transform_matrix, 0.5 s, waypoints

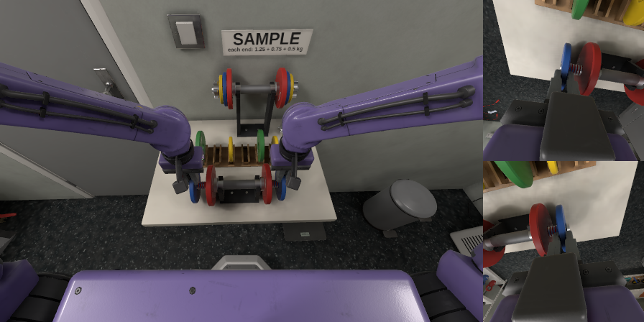R 374 -119 964, 0 0 -100, 3 -100 0, 12. L 365 141 965, 0 0 -100, 3 -100 0, 12. Base. Head 0 57. Camera 121 1 1440, 54 0 -84, 0 -100 0
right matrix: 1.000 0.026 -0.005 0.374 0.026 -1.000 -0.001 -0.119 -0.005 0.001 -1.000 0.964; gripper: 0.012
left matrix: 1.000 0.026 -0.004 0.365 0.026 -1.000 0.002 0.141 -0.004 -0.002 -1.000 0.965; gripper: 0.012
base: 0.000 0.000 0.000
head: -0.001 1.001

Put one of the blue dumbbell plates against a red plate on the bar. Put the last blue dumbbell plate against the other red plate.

right matrix: 1.000 0.027 -0.005 0.373 0.027 -1.000 0.001 -0.102 -0.005 -0.001 -1.000 0.964; gripper: 0.022
left matrix: 1.000 0.026 0.000 0.365 0.026 -1.000 0.000 0.117 0.000 0.000 -1.000 0.964; gripper: 0.027
